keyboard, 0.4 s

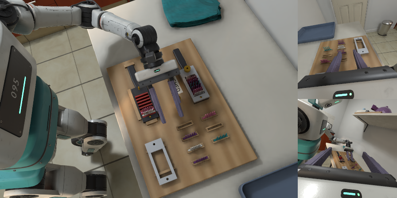R -194 518 -24, 19 7 98, 95 -27 -17, 128. L 1 744 284, 28 56 -78, -94 0 -34, 47. Camera 849, -9 90 42, 100 10 0

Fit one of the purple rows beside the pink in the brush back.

L> d48 f18 s33
